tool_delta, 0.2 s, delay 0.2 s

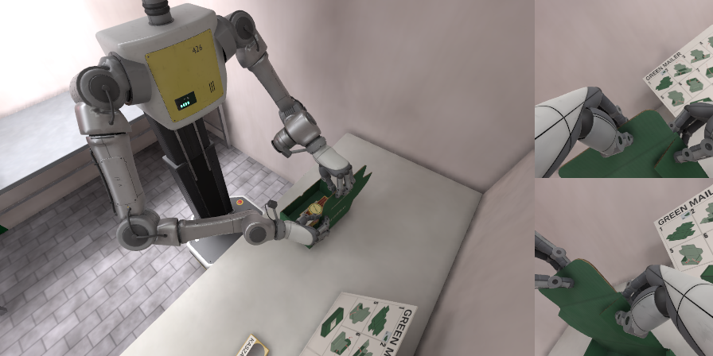R 147 718 412, 65 36 67, 72 1 -70, 1, tips 18 45 131, 26 62 134, 6 62 133, -12 62 131. L 188 619 446, 24 94 -26, -64 35 68, 0, tips 17 -44 133, 24 -57 135, 7 -58 135, -11 -59 131. Base. Camera 1723, -4 77 64, 100 5 0

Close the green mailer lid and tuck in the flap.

R498503502497504501499t493521490i497485493m500494497r500495498 L501500501500500500500t502469485i497520490m499510495r499506497 B500500500
